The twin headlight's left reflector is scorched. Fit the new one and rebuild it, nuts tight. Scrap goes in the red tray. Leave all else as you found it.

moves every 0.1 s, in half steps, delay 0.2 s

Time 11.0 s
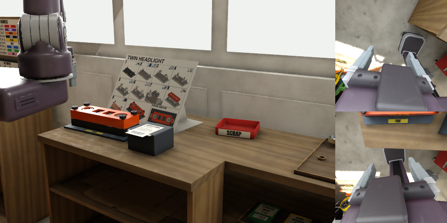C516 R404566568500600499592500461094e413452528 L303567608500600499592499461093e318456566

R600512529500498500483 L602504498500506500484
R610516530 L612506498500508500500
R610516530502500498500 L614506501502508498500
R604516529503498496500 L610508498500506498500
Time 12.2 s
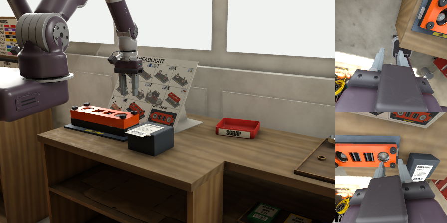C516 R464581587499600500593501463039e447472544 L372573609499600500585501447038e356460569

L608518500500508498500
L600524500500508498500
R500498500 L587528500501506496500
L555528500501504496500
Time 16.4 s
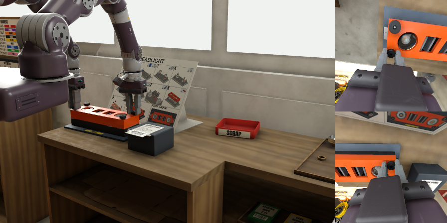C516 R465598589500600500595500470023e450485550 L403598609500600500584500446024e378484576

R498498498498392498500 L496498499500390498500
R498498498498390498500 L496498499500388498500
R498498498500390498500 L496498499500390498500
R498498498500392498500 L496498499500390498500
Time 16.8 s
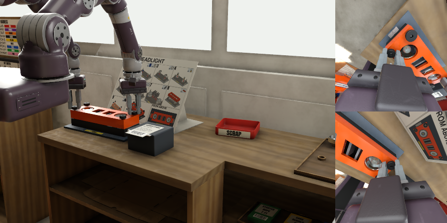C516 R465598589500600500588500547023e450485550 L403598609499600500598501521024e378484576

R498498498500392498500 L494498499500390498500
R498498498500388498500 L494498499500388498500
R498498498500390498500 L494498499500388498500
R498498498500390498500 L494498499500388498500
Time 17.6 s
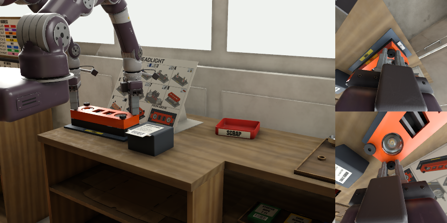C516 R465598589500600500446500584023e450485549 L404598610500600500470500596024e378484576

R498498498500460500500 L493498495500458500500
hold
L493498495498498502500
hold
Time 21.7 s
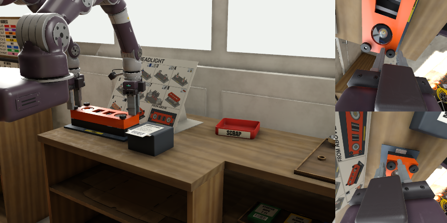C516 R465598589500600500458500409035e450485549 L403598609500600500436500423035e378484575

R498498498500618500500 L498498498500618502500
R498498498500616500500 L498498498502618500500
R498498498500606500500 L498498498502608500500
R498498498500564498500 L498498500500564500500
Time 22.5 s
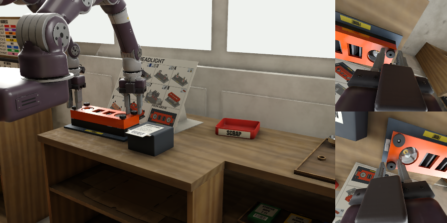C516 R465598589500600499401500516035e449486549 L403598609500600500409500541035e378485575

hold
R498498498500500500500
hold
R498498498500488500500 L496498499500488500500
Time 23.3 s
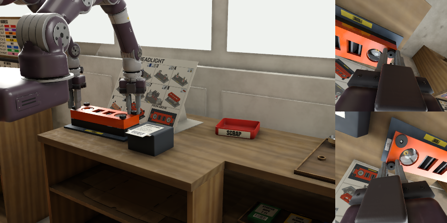C516 R465598589500600500401500488024e450486549 L403598609500600500401500515022e378485575

R498496498498380500500 L496500499500380498500
R498496498500380500500 L496500499500380498500
R498496498500380500500 L494500499500378498500
R498496498500382498500 L494500499500380498500
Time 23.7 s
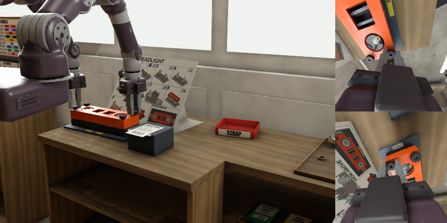C516 R465598589500600500447500415024e450486549 L404598609500600500426500433022e378485575

R498496498500380498500 L494500497500378500500
R498496498500382498500 L494500497498382500500
R498496498498382500500 L494500497498382498500
R498496498498382500500 L494500497498380498500
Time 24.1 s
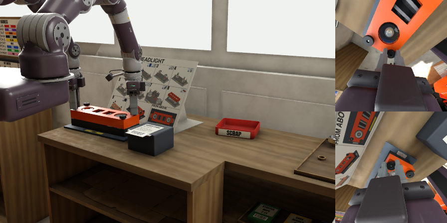C516 R465598589500600500534500406024e450485549 L404598609500600500507500400022e378484575

R498496498500382498500 L494500497498380500500
R498496498500380498500 L495502495498380500500
R498496498498382498500 L495502495498380500500
R498496498498382498500 L495502495498380498500
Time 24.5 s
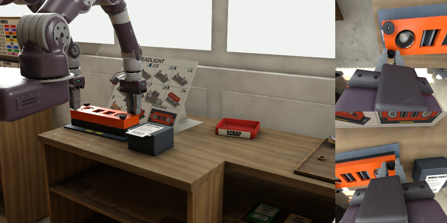C516 R465598589499600500595501468024e450485549 L404598610500600501582501443022e378484575

R498496498500382498500 L497502495498380498500
R498496498500382498500 L497502495498380498500
R498496498500382498500 L497502495498380498500
R498496498500382498500 L497502495498382498500
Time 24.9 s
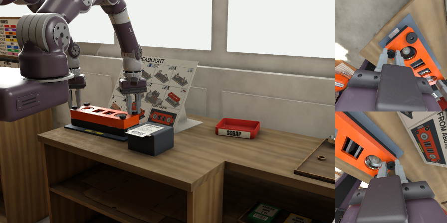C516 R465598589499600500584501554024e450486549 L403598610499600501596500529022e378485575

R498496498500380498500 L499502496498380498500
R498496498500382498500 L499502496500380498500
R498496498500382498500 L499502496500380498500
R498496498500382500500 L499502496500380498500
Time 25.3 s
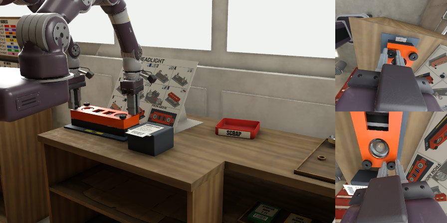C516 R465598589500600500511500599024e449486549 L403598610499600500538500593022e378485575

R498496498500382500500 L498502498500380498500
R498496498500394500500 L498502498500392498500
R498496498500436500500 L498504498500434498500
hold
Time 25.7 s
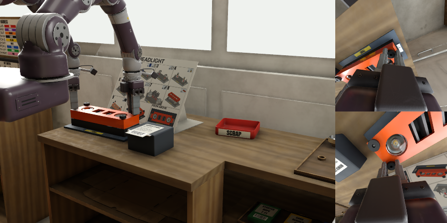C516 R465598589500600500437500578024e449486548 L403598609499600500461500592022e378485575

hold
R498496498500500500500 L498498500500500500500
hold
hold
hold
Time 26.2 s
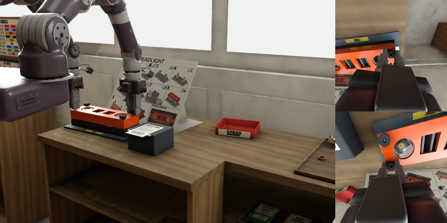C516 R465598589500600500418500557024e449486548 L403598609499600500436500577022e378485575

hold
L498498498
hold
hold
hold
R498496498500500500511 L498498498500500500513
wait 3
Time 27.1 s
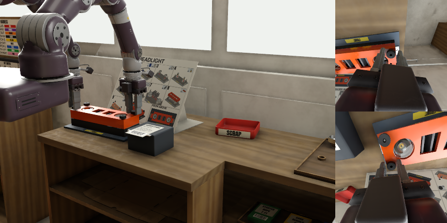C516 R465598589500600500418500557035e449486548 L403598609499600500437500577035e378485575

R500500498500516500500 L498500500500514498500
R500500498500560500500 L498502500500558498500
R498498500500600500500 L498502498502600500500
R498498500500616500500 L498500498502616500500
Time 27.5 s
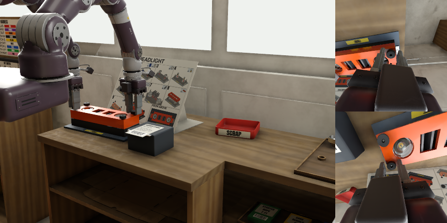C516 R465598589500600500430500572035e450486548 L403598609500600500452500588035e377485575

R498498498500616500500 L498498498500616502500
R498498498500618500500 L498498498500618502500
R498498498500618500500 L500498498500618500500
R498498498500618500500 L498498500500618500500
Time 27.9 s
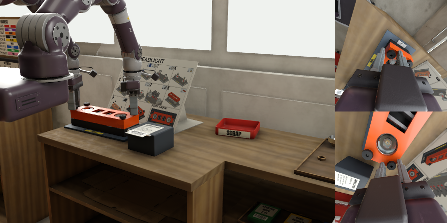C516 R465598589500600500501500600035e450486548 L403598609499600500527500596035e378485575

R498498498500618500500 L498498500500618500500
R498498500500620500500 L498498498500620500500
R498498500500618500500 L498500498502618500500
R498498498500618500500 L498500498502618500500
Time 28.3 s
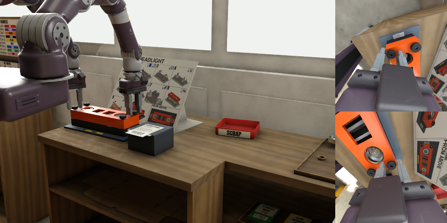C516 R465598589500600500585500553035e449486548 L403598609500600500596500528035e378485575

R498498498500616500500 L498498498500616502500
R498498498500618500500 L500496500500618502500
R498498498500618500500 L500498500502618500500
R498498498500618500500 L498498498502618500500
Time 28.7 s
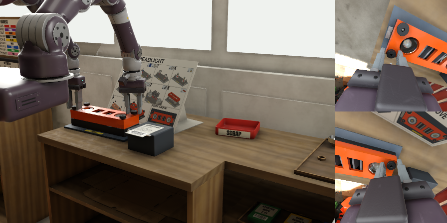C516 R465598589500600500594500466035e449486548 L403598609500600500582500442035e378485575

R498498498502618500500 L498498498500618502500
R498498498502618500500 L498498498500618502500
R498498498500618500500 L498498498502618500500
R500498500500618500500 L498498498502618500500
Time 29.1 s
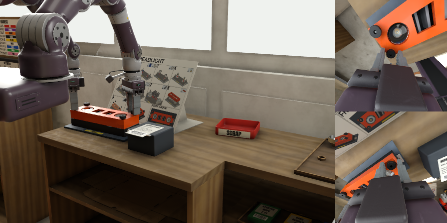C516 R465598589500600500532500405035e449486548 L403598609500600500506500400035e378485575

R498498500502618500500 L498498500500618500500
R498498498502616500500 L498498500500616500500
R498498498500618500500 L498498498502618500500
R498496498500618500500 L498498498502618500500
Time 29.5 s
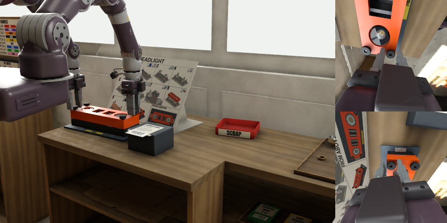C516 R465598589500600500446500416035e449486548 L403598609500600500426500433035e377485575

R498498498500618500500 L500498498502618500500
R500498500500618500500 L498498498502618500500
R500498500500604498500 L498498500500604502500
R498498498500560498500 L498498500500558502500
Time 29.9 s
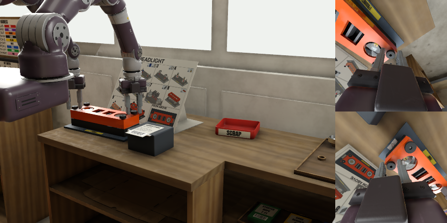C516 R465598589499600499402499478035e449486548 L403598609500600500400500505035e378485575

R498498498 L498498498500518500500
L498498498
hold
R498498500502498500465 L500498500500500500465
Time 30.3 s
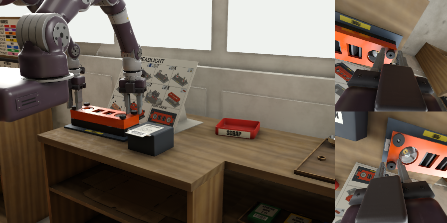C516 R465598589500600499401500516035e449486548 L403598609500600500409500541035e378485575

hold
R498498498500500500500
hold
R498498498500486500500 L498498498500484498500
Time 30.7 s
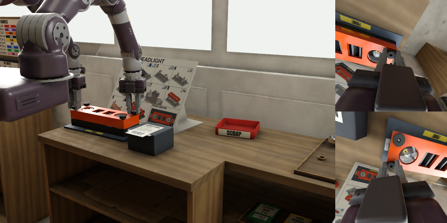C516 R465598589500600500401500515023e449486548 L403598609499600500409500541024e378485575

R498498498500442500500 L498498498500440498500
R498498498500400500500 L498498498500400498500
R498498498500384500500 L498498498500386498500
R498498498498380500500 L496498497500382498500
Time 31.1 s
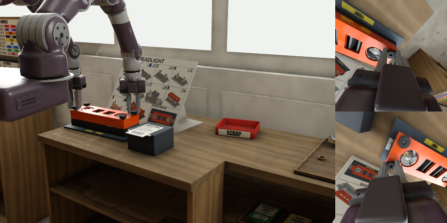C516 R465598589500600500403500475023e449486548 L403598609500600500400500502024e378485575

R498498498498380498500 L496498497500380498500
R498498498500382498500 L496498497498380498500
R498498498500382500500 L496498497498380498500
R498498498500382500500 L496498497500382498500
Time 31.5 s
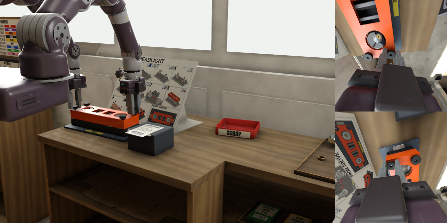C516 R465598589500600500460500408023e449486548 L404598609500600500437500423024e378485575

R498498498500380500500 L496498497500382498500
R498498498500380500500 L496498497500382498500
R498498498500382500500 L496498497500380500500
R498498498500384500500 L496498497498382500500
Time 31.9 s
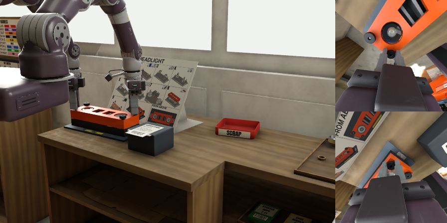C516 R465598589500600500547500412023e449486548 L404598609500600500521500402024e378485575

R498498498500384498500 L496498497498384498500
R498498498500380498500 L496498497498382498500
R498498498498380498500 L496498497498380498500
R498498498498382498500 L496498497498380498500
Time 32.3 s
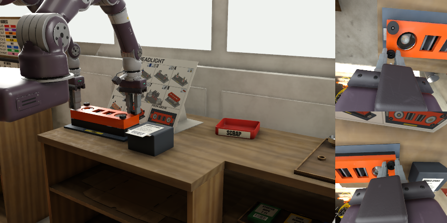C516 R465598589500600500598500480022e449486548 L403598610500600501589501455024e378485575

R498498498498382498500 L497498495498382498500
R498498498498382498500 L497498495498382498500
R498498498500382498500 L497498495498382498500
R498500498500382500500 L499498496500382498500
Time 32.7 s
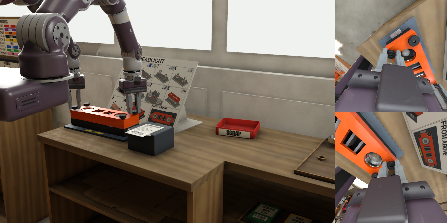C516 R465598589500600500576501564022e449486548 L403598610499600500591501542024e378485575

R498500498500382500500 L498498498500382498500
R498500498500382498500 L498498498500382498500
R498500498500380498500 L498498498500382498500
R498500498500380500500 L498498498500382498500
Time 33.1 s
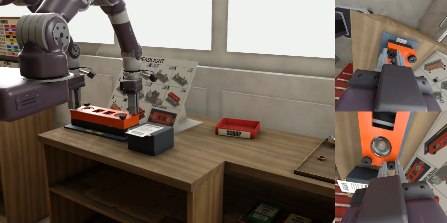C516 R465598589500600500498500600022e449486548 L403598609499600500524500597024e378485575

R498500498500382500500 L498498498500382498500
R498500498500396500500 L498498498500396498500
R498500498500442500500 L498498498500442498500
L498498498500482500500
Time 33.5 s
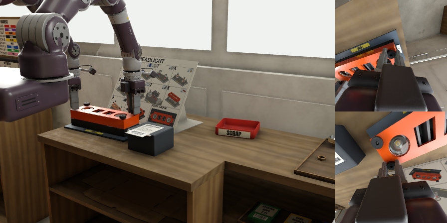C516 R465598589500600500422500563022e449486548 L403598609500600500443500582024e377485575

hold
hold
R498500498500502500513 L498498498500500500511
hold
